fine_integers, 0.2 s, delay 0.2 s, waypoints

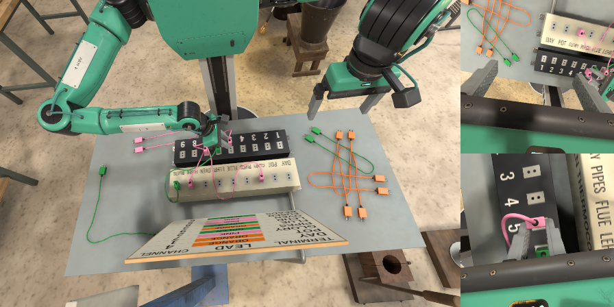R 419 14 108, 3 50 -87, 100 -2 2, 24. L 545 278 416, 0 0 -100, 0 -100 0, 110. Camera 818 36 818, -44 -2 -90, 9 99 -7
41861,1359,10765,-19506,-19243,-5380,2377,54457,27820,41609,31404,8,-36,11000

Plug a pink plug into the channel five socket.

42062,1340,8765,-19559,-18930,-5351,0,54463,27762,41612,31410,7,-21,11000
